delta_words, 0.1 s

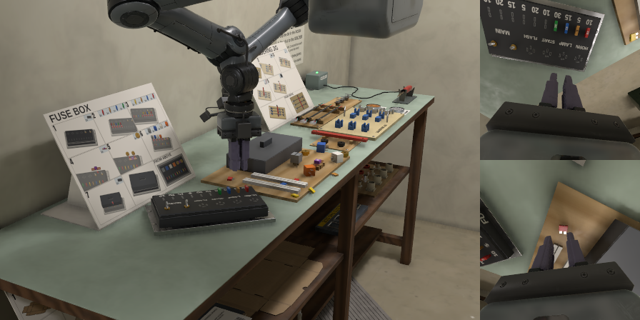R -11 591 1679, -4 99 -10, -9 10 99, 27. L 1 497 1410, 0 100 0, 96 0 27, 14. Base. Camera 649, 0 33 95, 100 -1 0

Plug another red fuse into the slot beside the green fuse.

R right 3 down 2 away 1 tipaway 5 cw 13 tipright 3 L right 0 B500500500
